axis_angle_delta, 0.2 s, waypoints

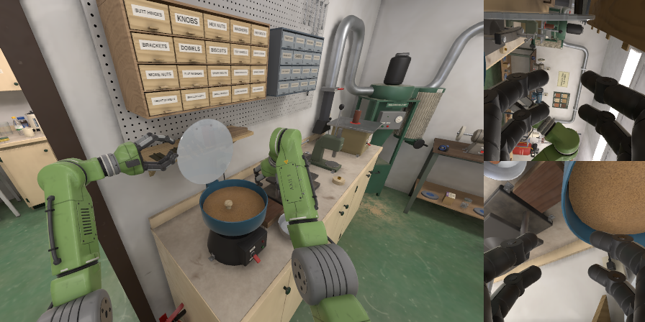R 739 -109 337, 56 6 -83, -11 99 0, 46, tips 18 -31 146, 18 31 146, -18 31 146, -18 -32 146. L 672 227 499, 68 -73 0, 8 7 99, 28, tips 18 22 146, 18 -22 147, -18 -22 146, -18 22 147. Camera 127 1 730, 89 -1 -45, -1 -100 0

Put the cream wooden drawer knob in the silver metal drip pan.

right position: -1.8 5.3 -0.1; rotation: -0.01 0.02 1.00 3.5; gripper: 4.7; thumb: 0.0 0.0 0.0; index: 0.0 0.0 0.0; middle: 0.0 0.0 0.0; ring: 0.0 0.0 0.0
left position: 0.0 0.0 0.0; thumb: 0.0 0.1 0.0; index: 0.0 -0.1 0.0; middle: 0.0 0.0 0.0; ring: 0.0 0.1 0.0
